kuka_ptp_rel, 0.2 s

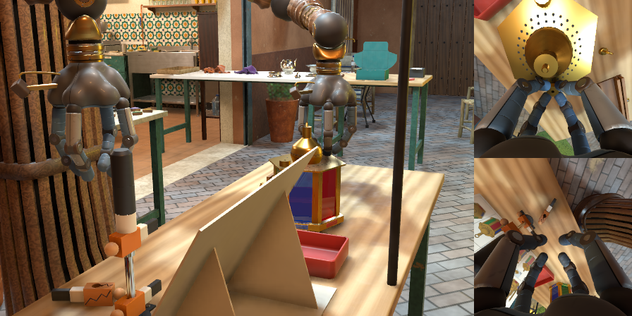R joints 89 89 -118 133 69 -71 -56, 416 -427 238, 0 0 -100, -25 97 0, 40, tips 0 -30 179, 29 0 179, 0 29 179, -30 0 179. L joints 39 69 -101 96 68 -82 79, 664 130 173, 0 0 -100, -95 -30 0, 18, tips 0 19 178, 19 -1 179, -1 -19 178, -19 -1 179. Torso joints 521. Base. Camera 1033 -1124 474, -43 87 -24, 90 44 -2

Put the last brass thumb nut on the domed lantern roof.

L: PTP_REL {A1 -0.03, A2 -0.13, A3 -0.08, A4 -0.12, A5 -0.13, A6 0.10, A7 -0.03}
L: GRIP(4.5)
L: SET_thumb({thumb_x 0.0, thumb_y 8.9, thumb_z 4.4})
L: SET_index({index_x 14.2, index_y 0.6, index_z 9.2})
L: SET_middle({middle_x 0.2, middle_y -10.1, middle_z 5.5})
L: SET_ring({ring_x -13.3, ring_y -0.8, ring_z 7.8})
